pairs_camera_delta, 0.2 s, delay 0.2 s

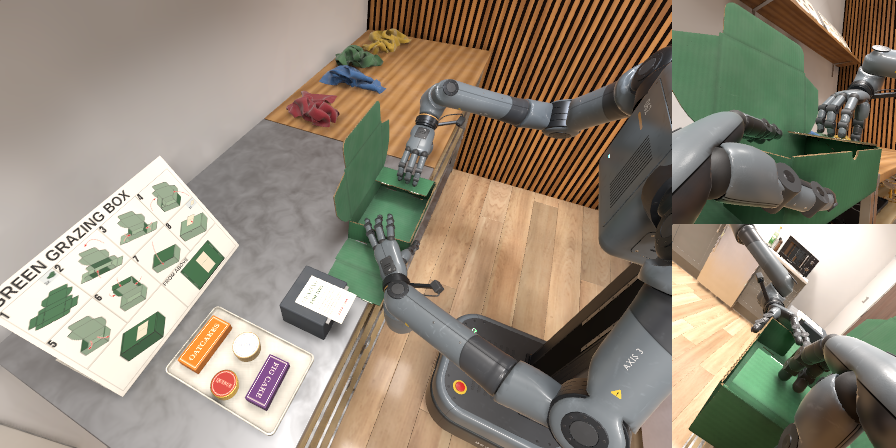R 235 -146 1022, -12 83 55, -42 46 -78, 76, tips 17 0 124, 28 93 125, 6 91 124, -17 94 121. L 172 46 917, 40 -28 87, 57 82 0, 85, tips 46 -22 125, 30 -117 118, 6 -130 118, -22 -142 99. Base. Camera 1555, -1 -67 -75

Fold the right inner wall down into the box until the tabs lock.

R: position x=-10 y=+12 z=+3 rotation rx=+2.0 ry=+1.2 rz=-0.5 grip=-13 thumb thumb_x=+0 thumb_y=+6 thumb_z=+0 index index_x=+0 index_y=-6 index_z=+0 middle middle_x=+0 middle_y=-8 middle_z=+1 ring ring_x=+0 ring_y=-8 ring_z=+0 | L: position x=-1 y=+7 z=+6 rotation rx=-1.2 ry=+2.1 rz=-2.2 grip=-1 thumb thumb_x=+0 thumb_y=-1 thumb_z=+0 index index_x=+0 index_y=+0 index_z=+0 middle middle_x=+0 middle_y=+0 middle_z=+0 ring ring_x=+1 ring_y=+10 ring_z=+10 | base forward=+0 left=+0 turn_left=+0.0
